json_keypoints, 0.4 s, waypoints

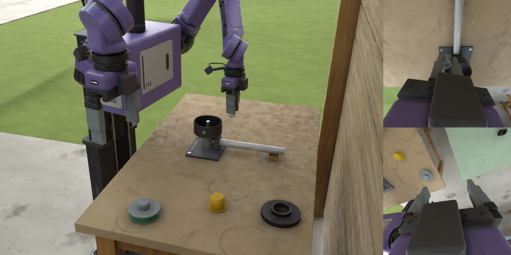R 416 -569 1227, 0 0 -100, 0 -100 0, 94. L 387 71 1013, 1 0 -100, 0 -100 0, 22. Base. Camera 899 -1123 1583, -44 78 -44, 87 49 0
{"right": {"points": [415.9, -568.5, 1347.4, 415.8, -511.5, 1227.4, 415.8, -625.5, 1227.4]}, "left": {"points": [386.1, 71.0, 1133.4, 386.7, 50.2, 1013.4, 386.7, 92.5, 1013.5]}, "base": [0.0, 0.0, 0.000]}

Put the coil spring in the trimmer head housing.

{"right": {"points": [415.9, -568.3, 1347.5, 415.9, -511.4, 1227.5, 415.8, -625.4, 1227.5]}, "left": {"points": [321.1, 20.9, 1136.5, 320.9, 10.7, 1016.5, 320.9, 31.1, 1016.5]}, "base": [0.2, 0.0, 0.001]}
